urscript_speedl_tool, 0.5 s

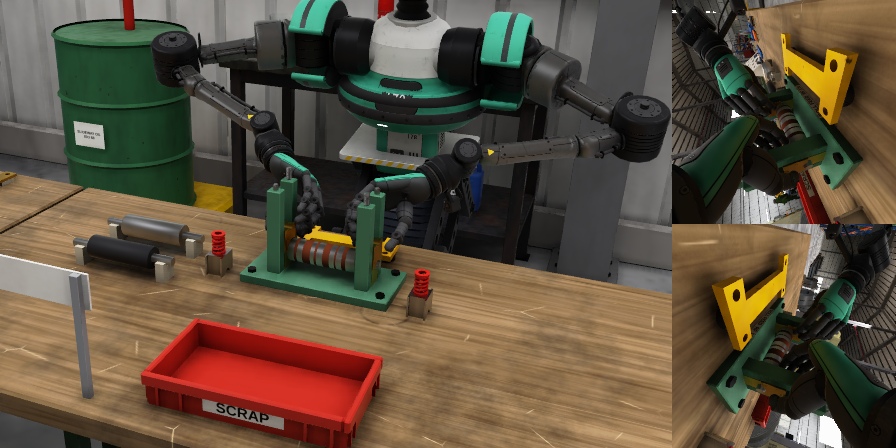R -67 557 1251, -27 50 -82, 95 0 -32, 42, tips 15 19 125, 21 75 125, 4 76 125, -13 76 122, -27 78 109. L 81 555 1197, -32 51 -80, 93 0 -37, 43, tips 15 -18 125, 21 -76 125, 4 -76 125, -13 -76 122, -27 -78 109. Base. Camera 637, 1 40 92, 100 -3 0

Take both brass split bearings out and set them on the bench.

speedl(in_tool([0.000, 0.000, 0.000, 0.00, 0.00, 0.00]), a=5) # right
rq_move(224) # right
set_thumb([0.004, 0.049, -0.014]) # right
set_index([-0.001, -0.024, -0.004]) # right
set_middle([0.001, -0.016, -0.002]) # right
set_ring([0.001, -0.015, 0.000]) # right
set_little([-0.001, -0.014, 0.000]) # right
speedl(in_tool([0.000, 0.000, 0.000, 0.00, 0.00, 0.00]), a=5) # left
rq_move(222) # left
set_thumb([0.003, -0.043, -0.011]) # left
set_index([-0.001, 0.024, -0.004]) # left
set_middle([0.000, 0.015, -0.002]) # left
set_ring([0.000, 0.018, 0.000]) # left
set_little([0.000, 0.016, 0.000]) # left
set_base([0.000, 0.000, 0.000])
